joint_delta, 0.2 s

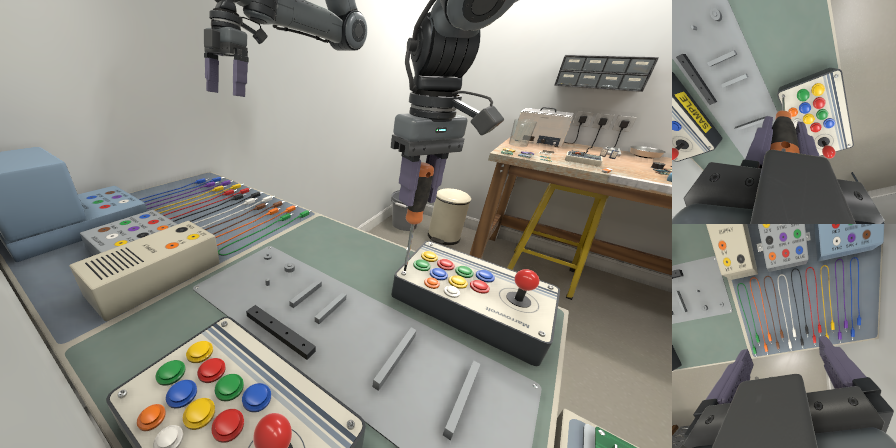R joints -31 -6 8 136 9 -95 -19, 275 -290 325, 17 0 -99, 0 -100 0, 94. L joints 41 50 -84 107 -65 -37 16, 303 236 211, -1 0 -100, -85 52 1, 32. Torso joints 755. Base. Camera 753 401 400, -71 -52 -48, -60 80 4

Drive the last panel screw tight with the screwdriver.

L462502548499489489767492 B500500500
